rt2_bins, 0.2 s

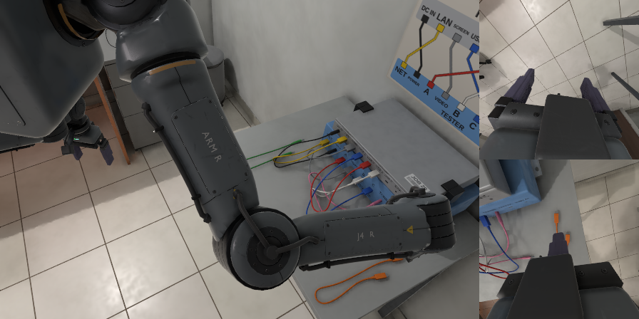R 53 -748 892, 17 -27 -95, -85 -53 0, 0. L 220 120 820, 0 0 -100, 0 -100 0, 94. Base. Camera -342 -443 1604, 63 12 -77, 19 -98 1

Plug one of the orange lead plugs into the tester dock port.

0 136 119 121 127 128 112 195 128 128 128 128 128 128 0 128 128 128
